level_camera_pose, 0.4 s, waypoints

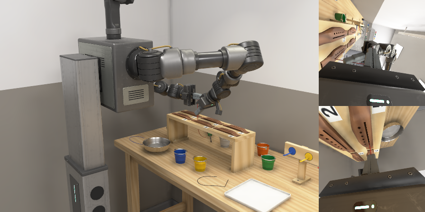R 185 507 1700, -48 71 52, -74 0 -67, 0. L 218 441 1745, 67 0 -74, 0 -100 0, 0. Base. Camera 726, -1 27 96, 100 2 0
R546627675452571552426500433000 L555610686567500426500400500000 B500500500

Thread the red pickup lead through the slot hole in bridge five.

R546633675453570553425500434000 L555616686567500426500400500000 B500500501
